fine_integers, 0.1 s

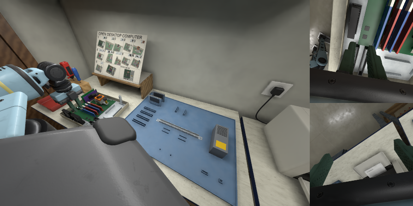R 331 -374 400, 0 0 -100, 0 100 0, 110. L 130 643 118, 0 0 -100, 91 41 0, 21. Base. Head 49 41. Camera 180 63 508, 49 57 -66, 75 -66 0
33076,-37410,39955,1,31402,11,11000,13032,64261,11840,17110,26298,-13,2089,0,0,0,8515,7212

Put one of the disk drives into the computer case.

33094,-37386,40012,-3,31395,10,11000,17820,61989,12164,17218,26219,-27,2589,1,-21,-1,8496,7214
